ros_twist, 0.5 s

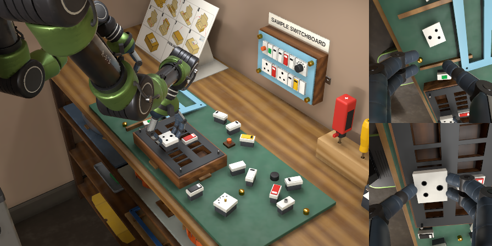R 440 98 100, 2 2 -100, 100 0 2, 39, tips 0 -27 145, 12 29 147, -12 29 147. L 460 386 167, 0 0 -100, 93 -36 0, 33, tips 0 26 146, 12 -24 147, -12 -25 147. Base. Camera -122 -948 1006, 41 69 -59, 84 -55 -6

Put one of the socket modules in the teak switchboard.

right_twist: {linear: {x: 0.000, y: -0.001, z: -0.015}, angular: {x: 0.00, y: 0.00, z: 0.00}}
right_gripper: {position: 0.025}
right_thumb: {thumb_x: 0.000, thumb_y: -0.002, thumb_z: 0.003}
right_index: {index_x: 0.000, index_y: 0.000, index_z: 0.000}
right_middle: {middle_x: 0.000, middle_y: 0.000, middle_z: 0.000}
left_twist: {linear: {x: 0.000, y: 0.000, z: 0.000}, angular: {x: 0.00, y: 0.00, z: 0.00}}
left_gripper: {position: 0.033}
left_thumb: {thumb_x: 0.000, thumb_y: 0.000, thumb_z: 0.000}
left_index: {index_x: 0.000, index_y: 0.000, index_z: 0.000}
left_middle: {middle_x: 0.000, middle_y: 0.000, middle_z: 0.000}
cmd_vel: {linear: {x: 0.000, y: 0.000}, angular: {z: 0.000}}
